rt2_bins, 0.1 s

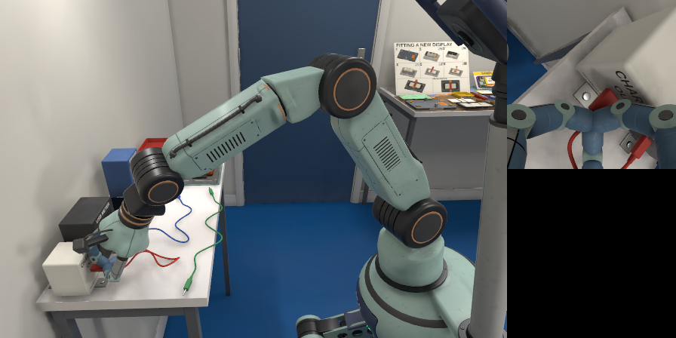R 631 110 42, 54 -6 -84, 29 -92 25, 0, tips 0 -5 132, 5 4 132, -7 5 133. Base. Camera 351 607 516, -3 -88 -47, -100 4 -2

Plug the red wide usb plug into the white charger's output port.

0 127 128 128 128 128 128 207 128 128 128 128 128 128 128 128 128 128 128 128
